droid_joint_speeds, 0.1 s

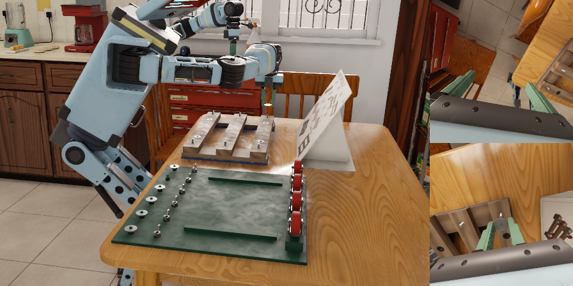R joints 116 -3 -78 60 78 -98 -17, 580 47 871, 1 0 -100, 98 -20 1, 29. L joints 140 69 -84 109 104 -109 43, 449 377 1019, 1 0 -100, 0 -100 0, 110. Torso joints 339. Base. Camera 311 -1791 1338, 3 94 -33, 100 -2 2

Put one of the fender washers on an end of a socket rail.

[-0.15, 0.02, -0.04, 0.00, -0.07, 0.11, -0.02, 0.79, 0.00, 0.00, 0.00, 0.00, 0.00, 0.00, 0.00, 0.00, 0.000, 0.000, 0.000, 0.00]
